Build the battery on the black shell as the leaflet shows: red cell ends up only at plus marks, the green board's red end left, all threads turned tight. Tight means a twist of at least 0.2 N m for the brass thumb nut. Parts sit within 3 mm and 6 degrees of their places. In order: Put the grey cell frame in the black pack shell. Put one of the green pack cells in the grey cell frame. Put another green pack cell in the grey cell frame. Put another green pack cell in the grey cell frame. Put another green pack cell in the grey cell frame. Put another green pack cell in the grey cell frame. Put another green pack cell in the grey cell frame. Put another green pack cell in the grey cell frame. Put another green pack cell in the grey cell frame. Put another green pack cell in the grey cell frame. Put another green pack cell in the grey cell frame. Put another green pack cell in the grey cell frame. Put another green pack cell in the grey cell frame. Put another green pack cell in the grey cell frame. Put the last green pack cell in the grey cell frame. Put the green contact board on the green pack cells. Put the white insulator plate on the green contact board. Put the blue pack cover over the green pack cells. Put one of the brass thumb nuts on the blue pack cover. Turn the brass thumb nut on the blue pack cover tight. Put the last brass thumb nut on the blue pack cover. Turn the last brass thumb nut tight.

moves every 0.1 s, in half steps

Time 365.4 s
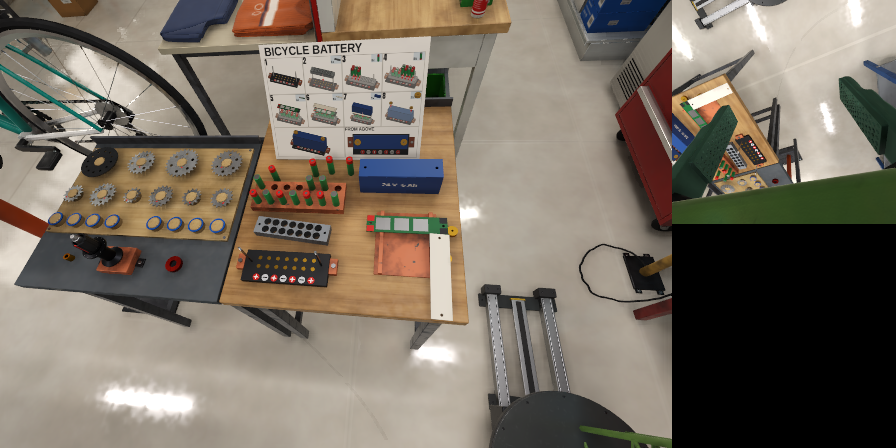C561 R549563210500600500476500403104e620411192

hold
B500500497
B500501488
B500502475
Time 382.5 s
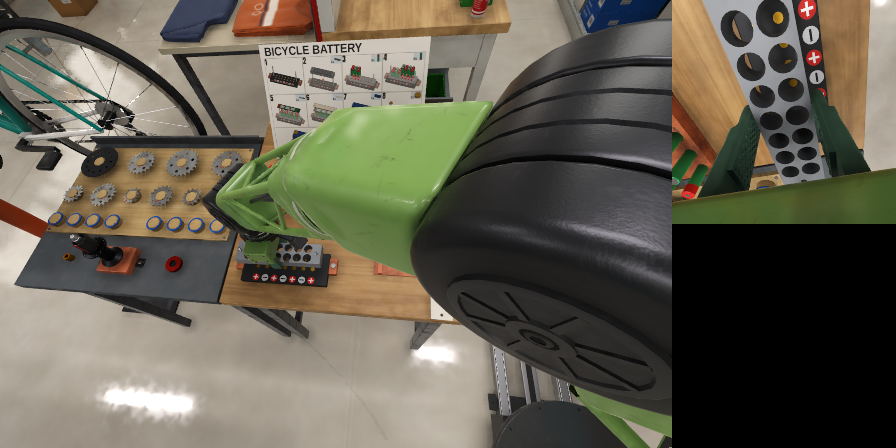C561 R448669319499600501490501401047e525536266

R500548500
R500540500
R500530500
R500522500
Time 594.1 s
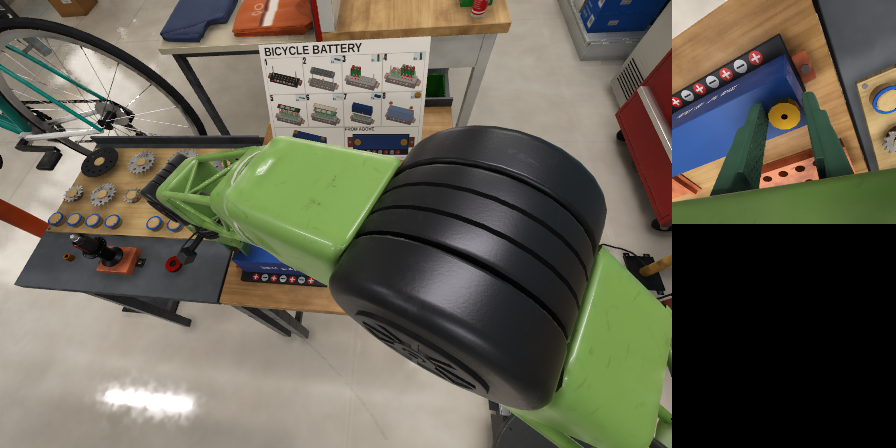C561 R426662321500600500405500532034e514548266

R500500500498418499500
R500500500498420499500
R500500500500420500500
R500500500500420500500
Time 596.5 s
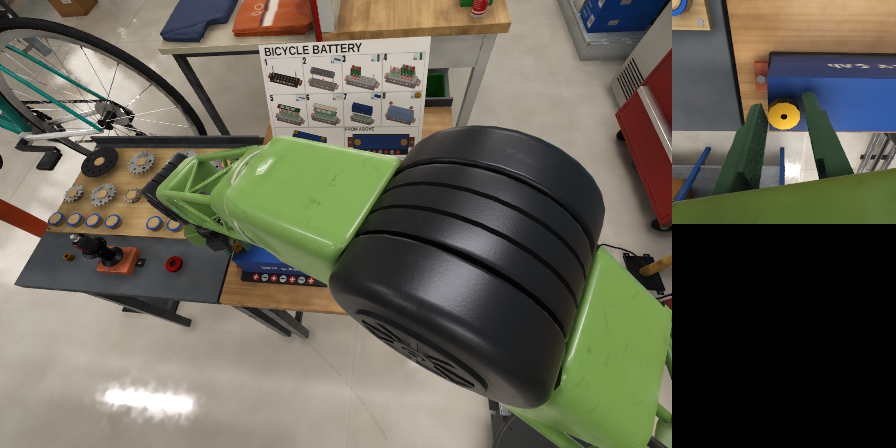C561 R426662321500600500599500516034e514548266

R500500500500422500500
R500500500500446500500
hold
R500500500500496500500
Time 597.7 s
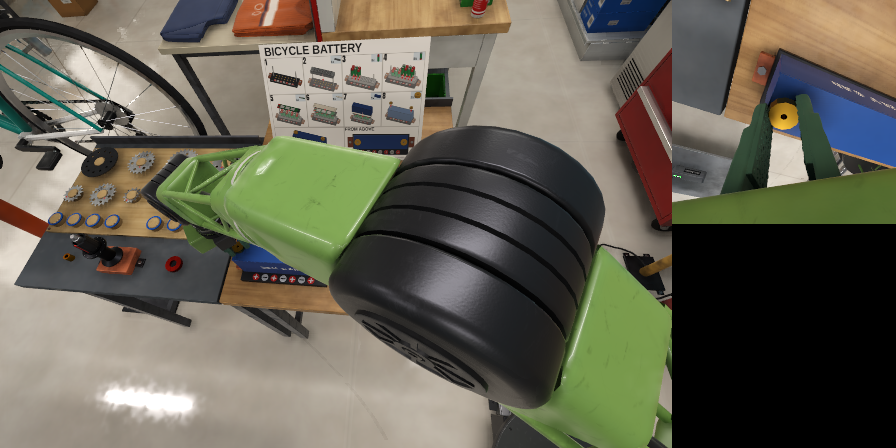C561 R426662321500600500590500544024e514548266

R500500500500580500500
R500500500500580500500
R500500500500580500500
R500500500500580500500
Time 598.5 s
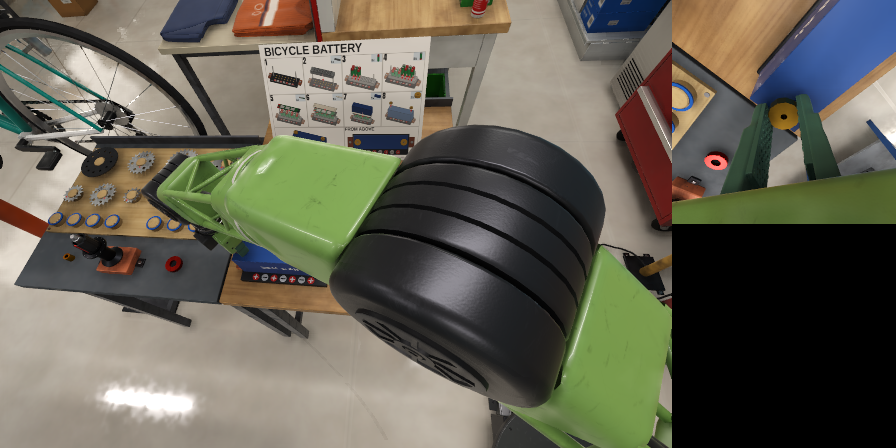C561 R426662321500600500574500432024e514548267

R500500500500582500500
R500500500500582500500
R500500500500580500500
R500500500501580498500
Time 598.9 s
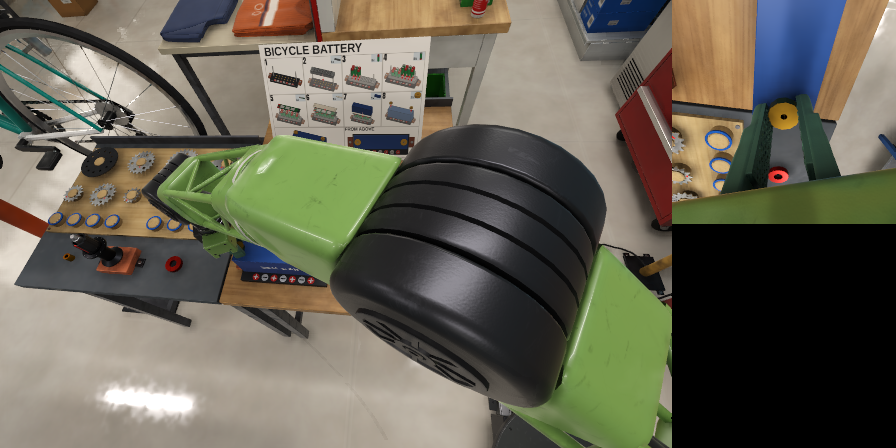C561 R426662321500600500529500404024e514548267

R500500500501580498500
R500500500500580500500
R500500500500580500500
R500500500501580498500
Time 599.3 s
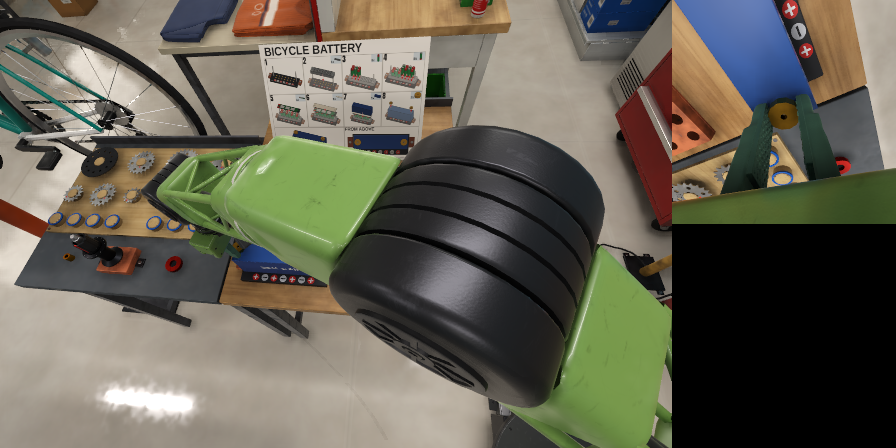C561 R426662321500600500470500405024e514548267

R500500500500580500500
R500500500500582500500
R500500500501582498500
R500500500501580498500
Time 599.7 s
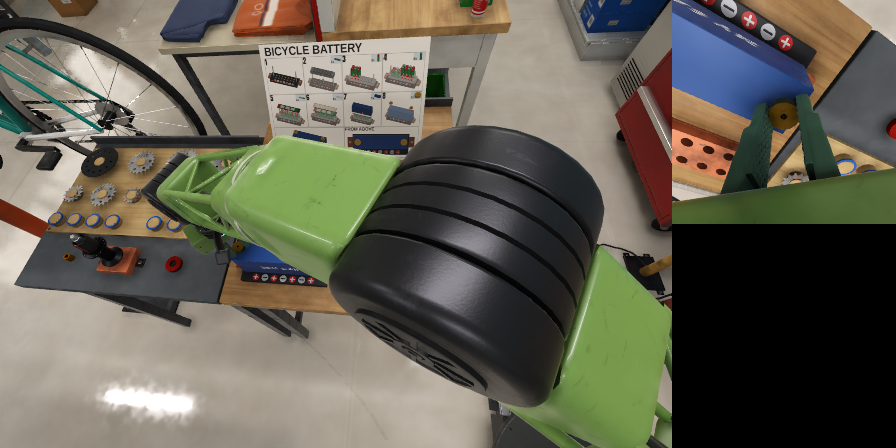C561 R426662321500600500416500445024e514548267

R500500500501580498500
R500500500501580498500
R500500500501580498500
R500500500501580498500
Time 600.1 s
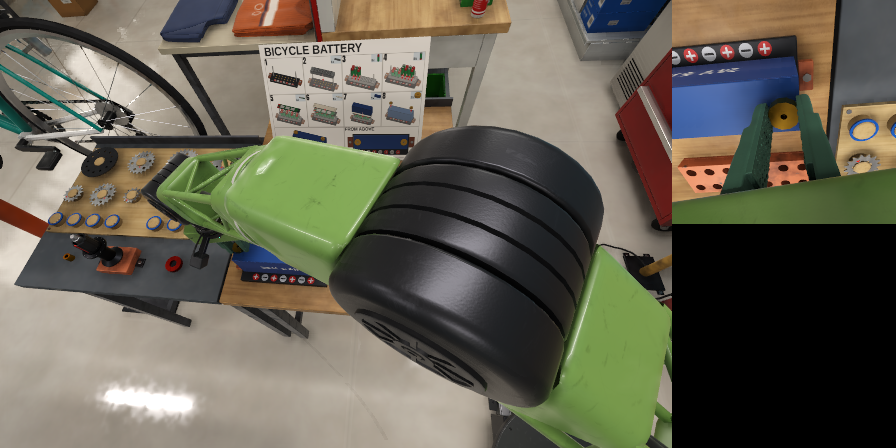C561 R426662321500600500400500502024e514548267

R500500500501580498500
R500500500501580498500
R500500500500582500500
R500500500500582500500
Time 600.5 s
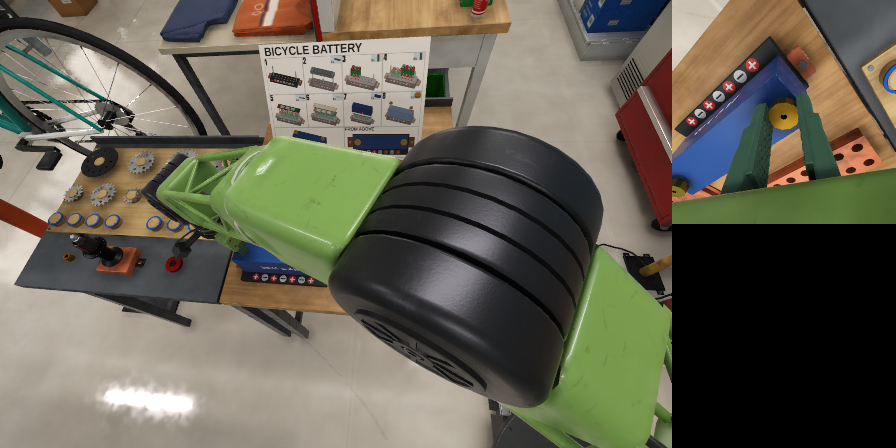C561 R426662321500600500419500559024e514548267

R500500500500580500500
R500500500500580500500
R500500500501580498500
R500500500501580498500
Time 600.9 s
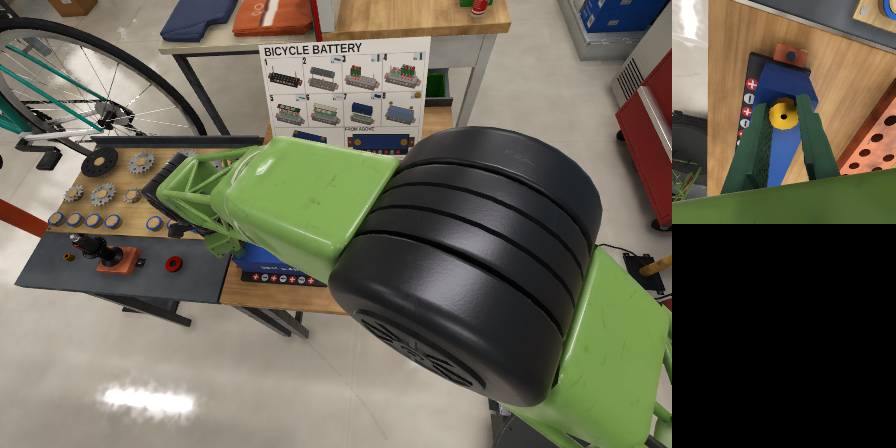C561 R426662321501600500466501594024e514548267

R500500500500580500500
R500500500500580500500
R500500500500560500500
R500500500500528500500
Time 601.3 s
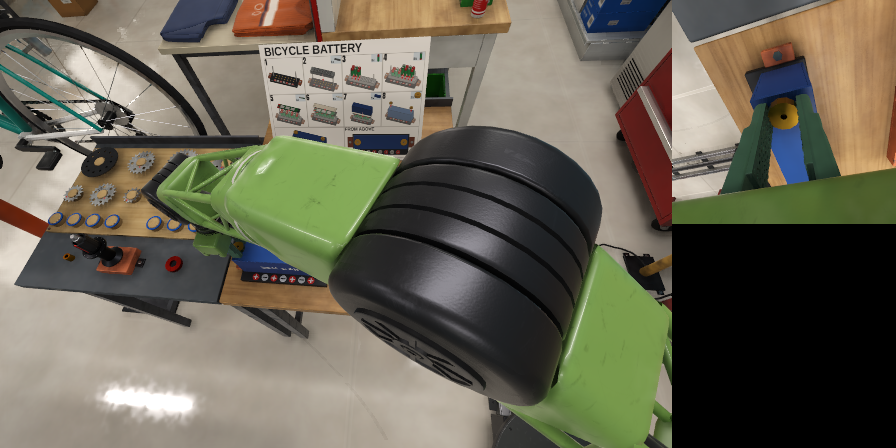C561 R426663321500600499513501599024e514548267

hold
hold
R500500500500500500510
hold
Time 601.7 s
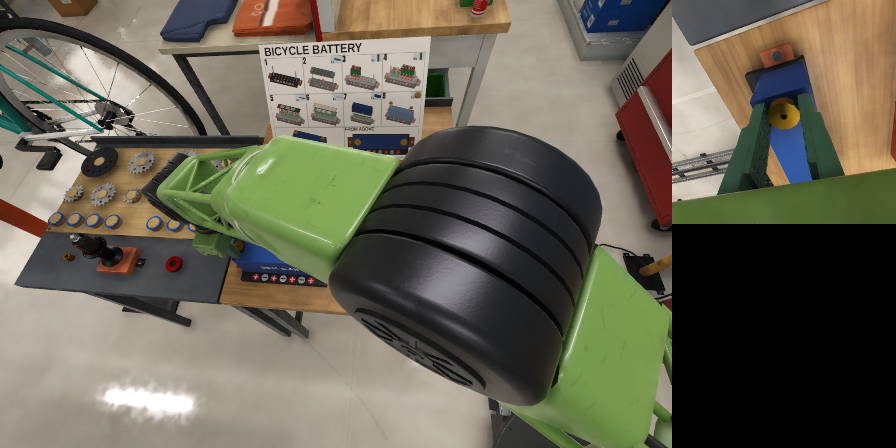C561 R426663321500600499516501599032e514548267

hold
hold
R500500500500492500500
R500500500500462500500
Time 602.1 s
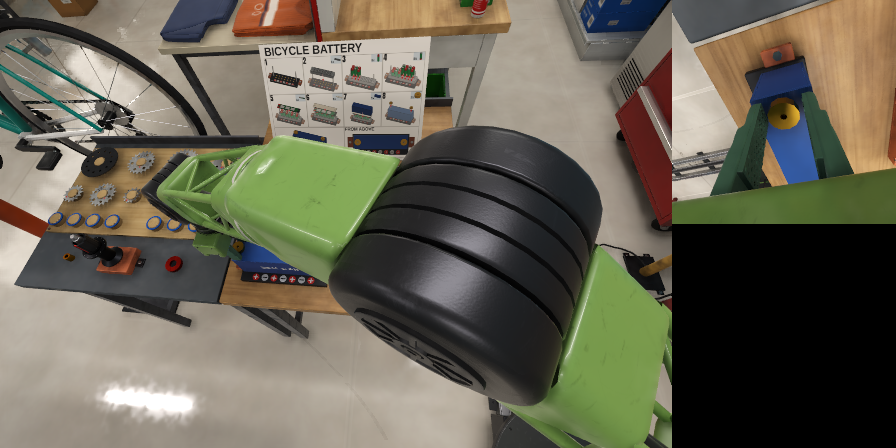C561 R426662321500600499510501599034e514548267

R500500500500432500500
R500500500500418500500
R500500500500418500500
R500500500500420500500
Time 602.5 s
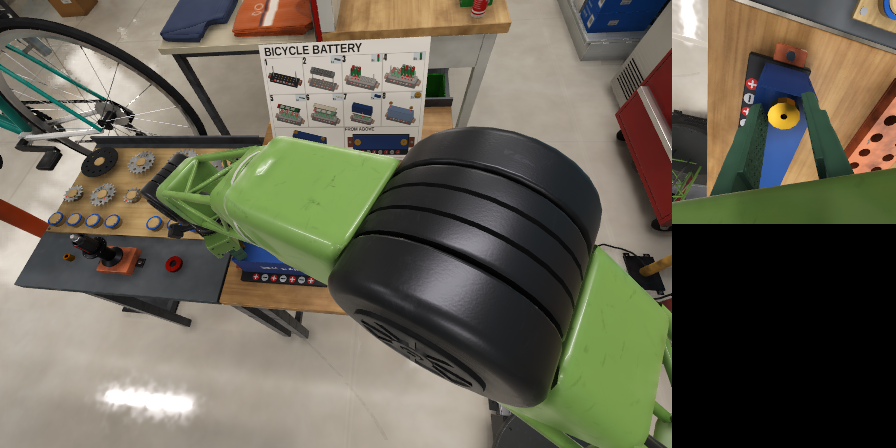C561 R426662321501600500453501588034e513548267

R500500500500420500500
R500500500500420500500
R500500500500420500500
R500500500500420500500
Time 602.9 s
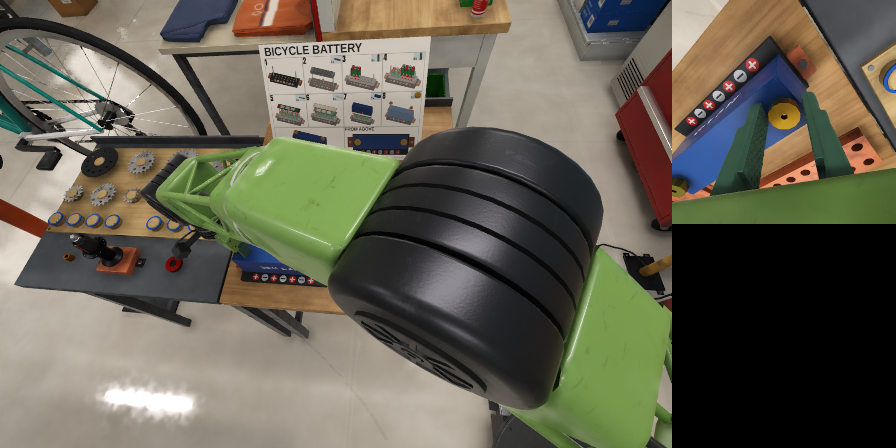C561 R426663321501600500411500546034e514548266

R500500500500420500500
R500500500500418500500
R500500500498418499500
R500500500498420499500
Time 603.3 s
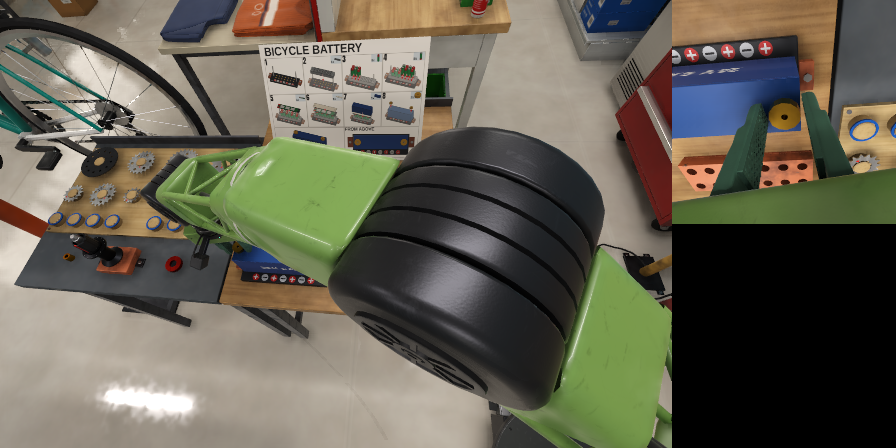C561 R426662321501600500400501494034e513548266

R499500502499420502500
R500500500499420502500
R500500500500420500500
R498500499500420500500
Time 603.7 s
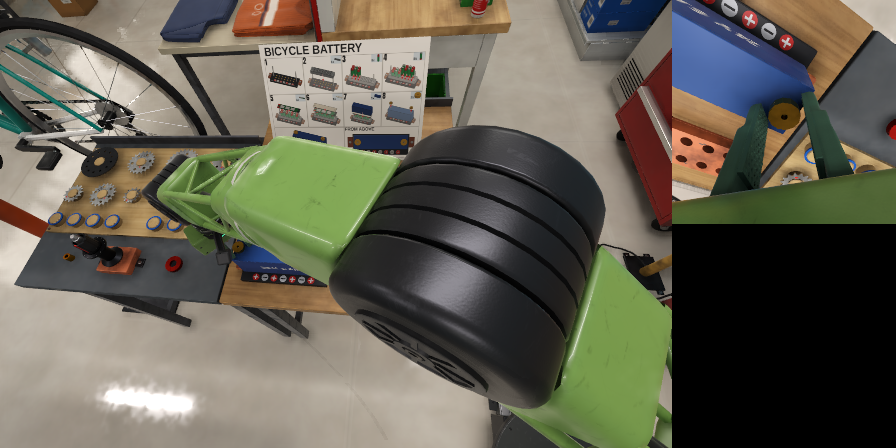C561 R426663321500600500426500433034e514548266

R500498500500420500500
R500500500500420500500
R500500500500420500500
R500500500500420500500
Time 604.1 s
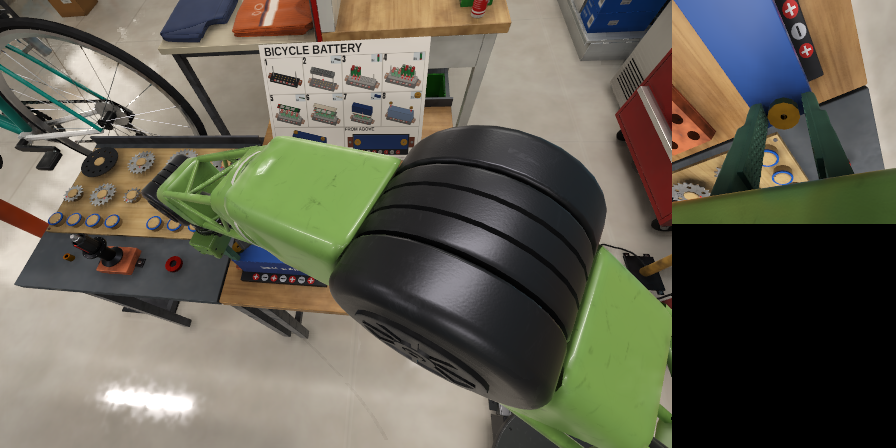C561 R426662321500600500470500405034e514548266

R500500500500420500500
R500500500500420500500
R500500500500420500500
R500500500500420500500
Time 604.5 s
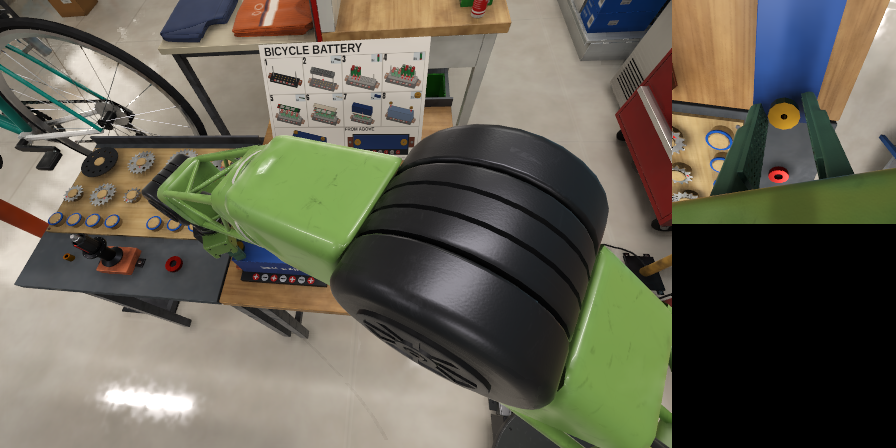C561 R426662321500600500536500407034e514548266

R500500500498418499500
R500500500498418499500
R500500500500420500500
R500500500500420500500
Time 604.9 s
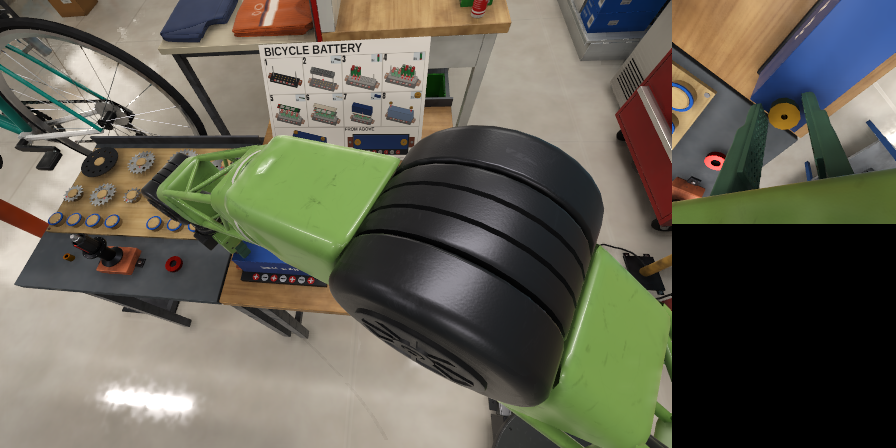C561 R426662321500600500583500444034e514548267

R500500500500420500500
R500502500500420500500
R501500498500420500500
R500500500499420502500
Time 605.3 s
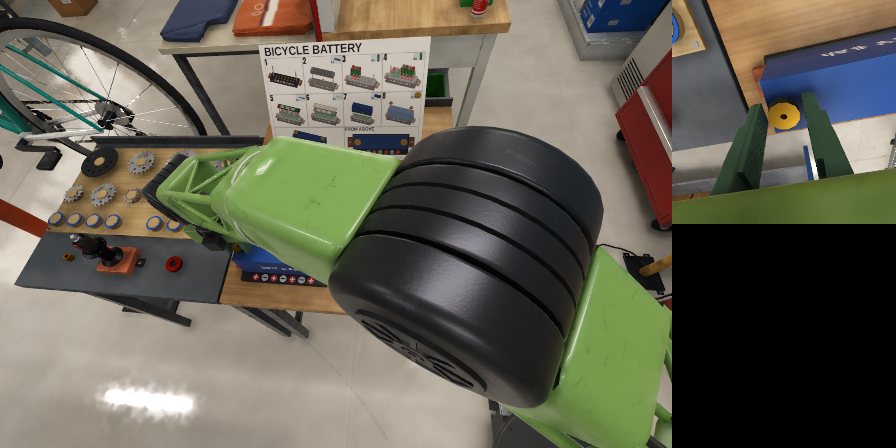C561 R426662321500600500600500494034e514548267

R500500500499420502500
R500500500500420500500
R500500500500422500500
R500500500500446500500
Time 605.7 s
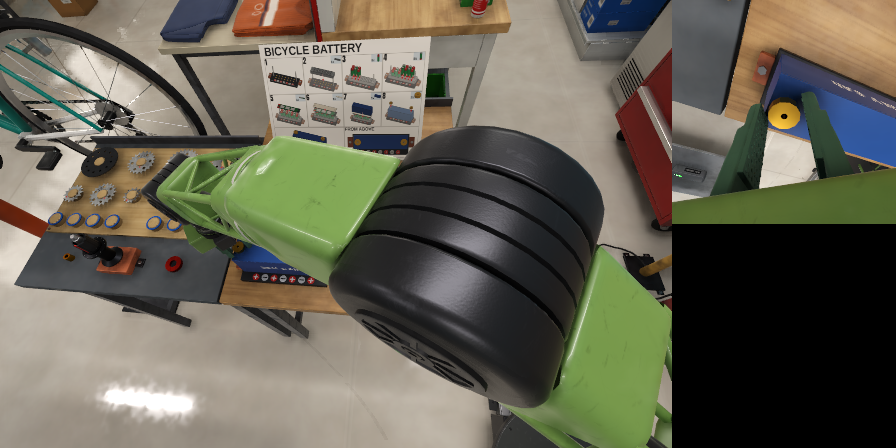C561 R426662321500600499583500555034e514548267

R500500500500478500500
hold
R500500500500500500480
hold
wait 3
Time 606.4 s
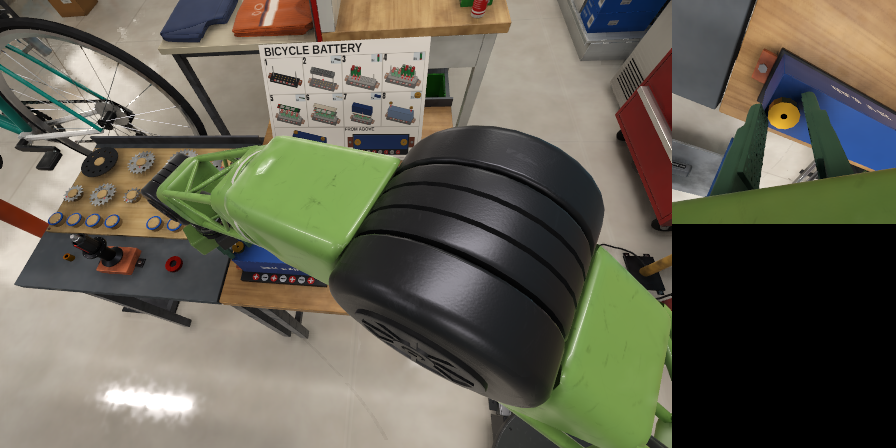C561 R426662321500600500581500559034e514548267

hold
hold
hold
hold
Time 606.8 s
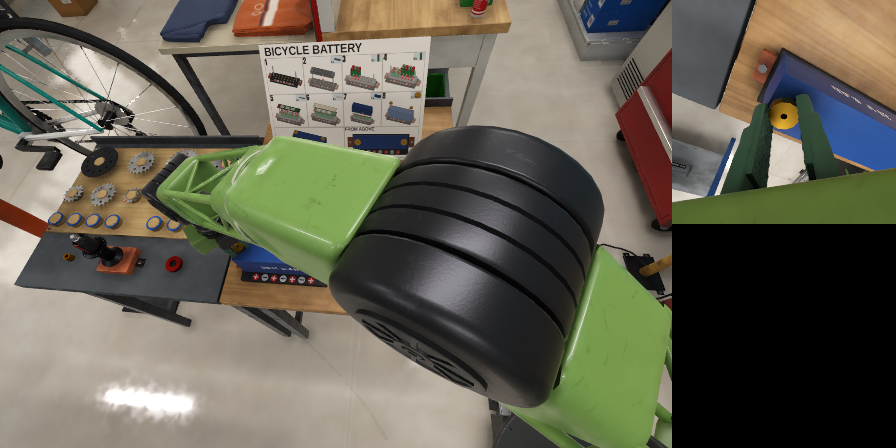C561 R426662321500600500581500559024e514548267

hold
R500500500500534500500
R500500500500568500500
R500500500500580500500
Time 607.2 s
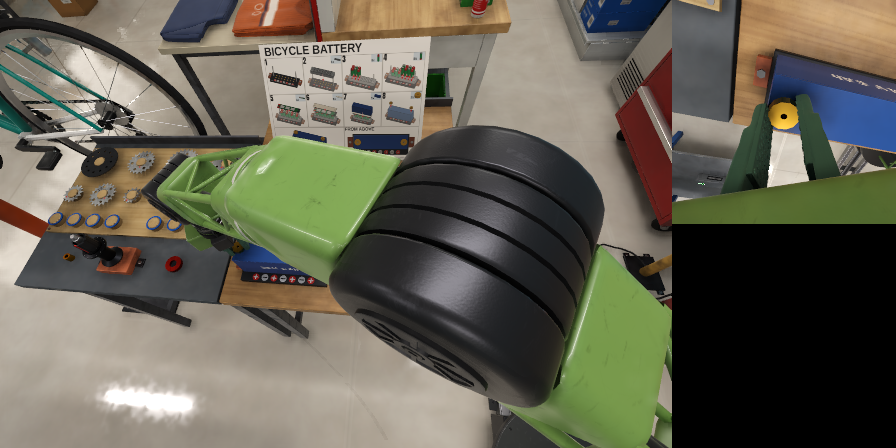C561 R426662321500600499595500530024e514548267

R500500500500580500500
R500500500500580500500
R500500500500580500500
R500500500500580500500
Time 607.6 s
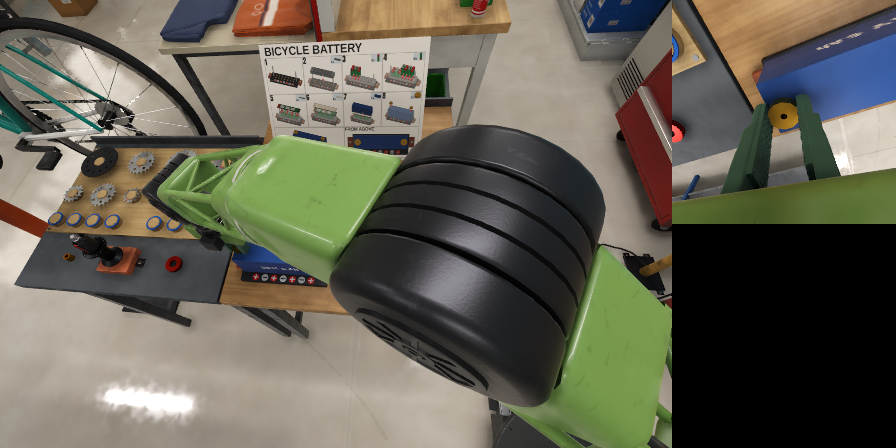C561 R426662321500600499598500479024e514548267

R500500500501582498500
R500500500501582498500
R500500500500580500500
R500500500500580500500
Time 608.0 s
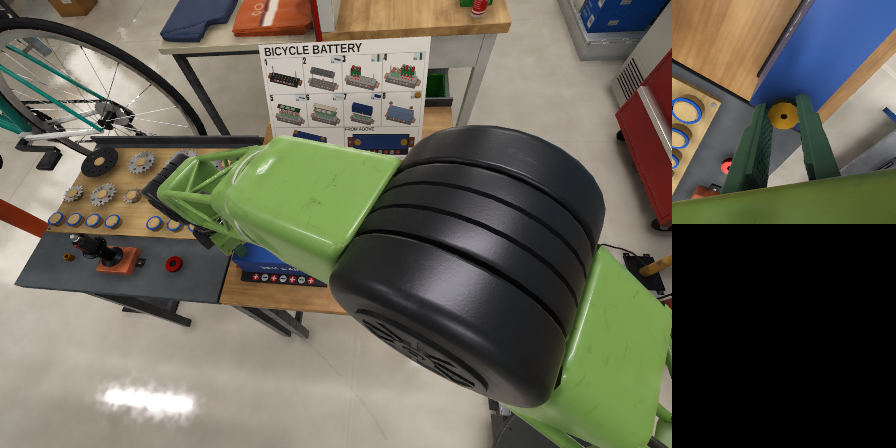C561 R426662321500600500562500422024e514548267

R500500500500580500500
R500500500500580500500
R500500500500580500500
R500500500500580500500
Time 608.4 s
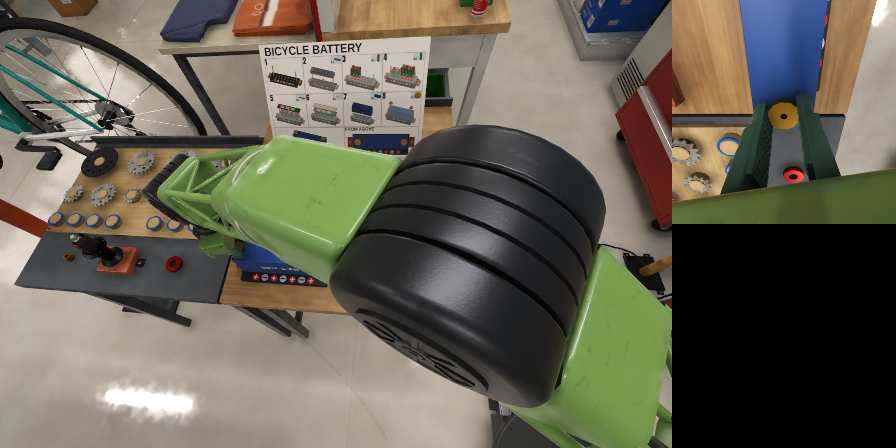C561 R426663321500600500507500400024e514548267

R500500500501580498500
R500500500501582498500
R500500500500582500500
R500500500500580500500
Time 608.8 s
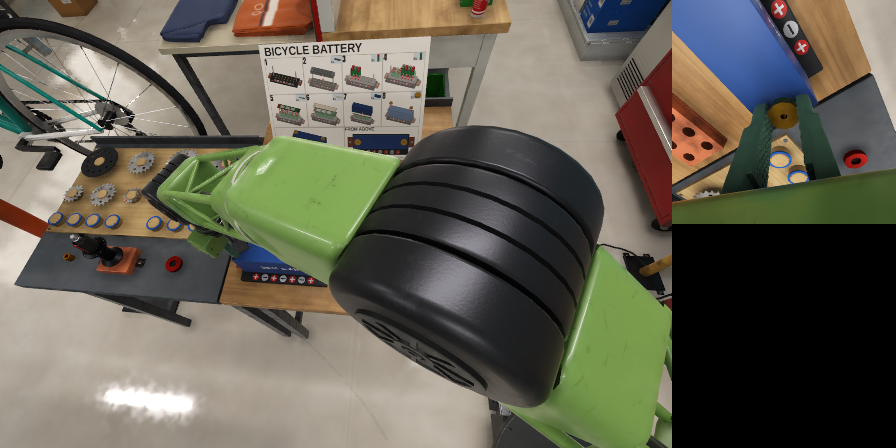C561 R426663321500600500449500414024e514548267

R500500500500580500500
R500500500500580500500
R500500500501580498500
R500500500501580498500
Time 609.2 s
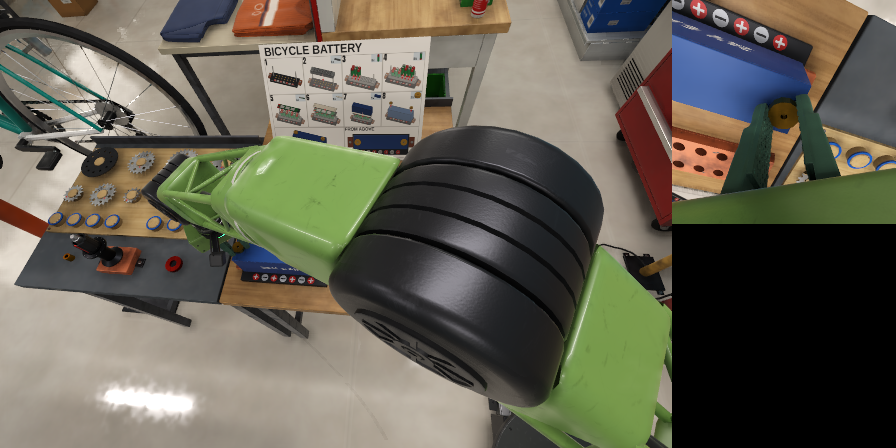C561 R426663322500600500409500458024e514548267

R500500500501580498500
R500500500501582498500
R500500500501582498500
R500500500501580498500
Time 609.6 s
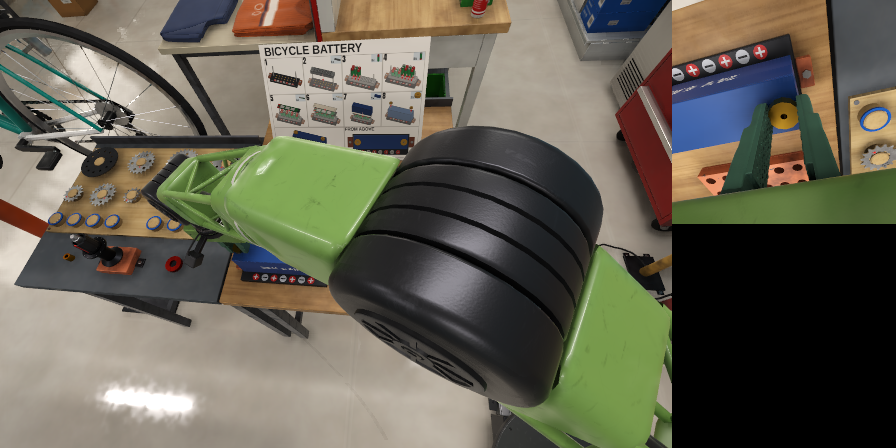C561 R426663322500600500402500518024e514548267

R500500500500580500500
R500500500500580500500
R500500500501580498500
R500500500501580498500
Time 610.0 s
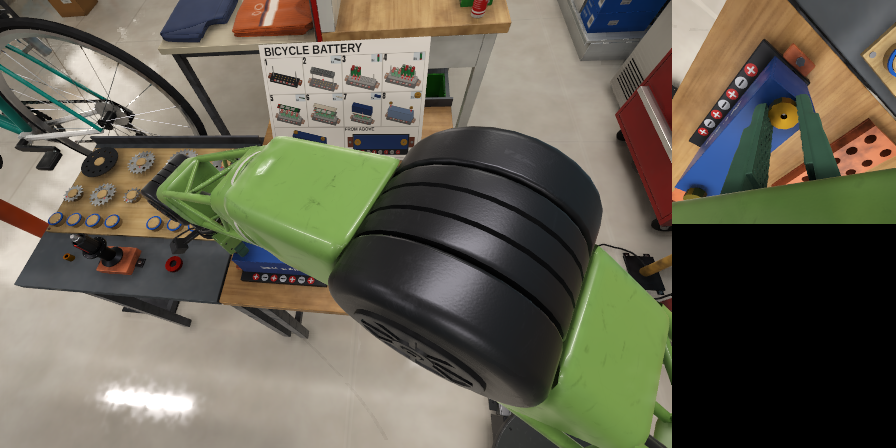C561 R426663322501600500429501570024e514548267

R500500500500580500500
R500500500500582500500
R500500500500582500500
R500500500500580500500
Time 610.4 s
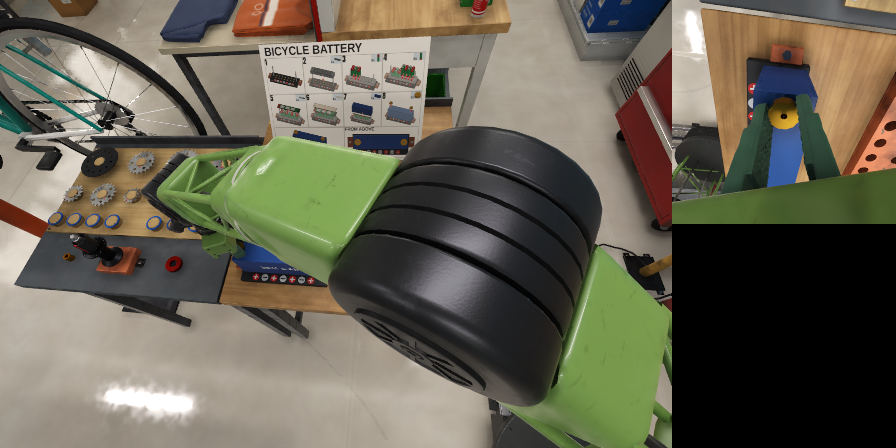C561 R426663321500600499481501598024e514548267

R500500500500580500500
R500500500500560500500
R500500500501528498500
hold
